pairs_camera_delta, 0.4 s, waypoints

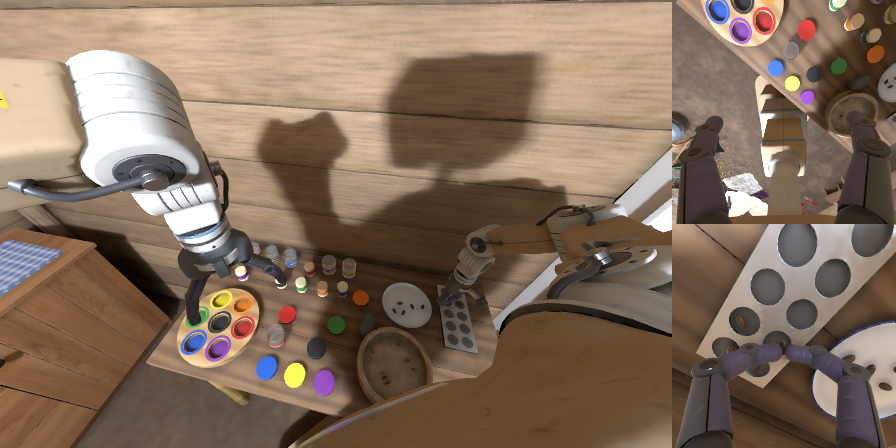R 384 270 775, 0 74 67, -92 27 -30, 2, tips 0 -10 130, 0 9 130. L -166 126 390, 0 74 67, 85 -35 39, 126, tips 0 75 146, 0 -74 147. Base. Head -32 42. Camera 746, 0 -74 -67

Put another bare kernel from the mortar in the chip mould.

R: position x=+5 y=+7 z=+13 rotation rx=+0.4 ry=+1.1 rz=+0.5 grip=-2 thumb thumb_x=+0 thumb_y=+4 thumb_z=-2 index index_x=+0 index_y=-8 index_z=-4 | L: position x=+0 y=+0 z=+0 rotation rx=+0.0 ry=+0.0 rz=-0.1 | base forward=+0 left=+0 turn_left=+0.0
